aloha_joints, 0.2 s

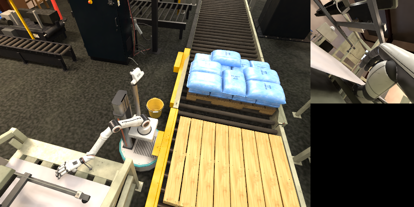R joints 130 55 79 12 -58 13, -513 -725 726, -56 -64 -53, -27 -46 85, 61, tips 22 25 176, 30 107 178, 6 108 178, -18 108 173, -39 111 155. Torso joints 254. Camera 460 -962 2328, -17 63 -76, 97 26 -1
[2.270, 0.964, 1.378, 0.216, -1.006, 0.220, 0.45, 0.022, 0.025, 0.176, 0.030, 0.107, 0.178, 0.006, 0.108, 0.178, -0.018, 0.108, 0.173, -0.039, 0.111, 0.155, 0.254]

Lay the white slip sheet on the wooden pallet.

[2.282, 0.986, 1.373, 0.193, -1.107, 0.260, 0.44, 0.021, 0.026, 0.176, 0.030, 0.108, 0.178, 0.005, 0.108, 0.178, -0.018, 0.108, 0.173, -0.039, 0.111, 0.155, 0.254]
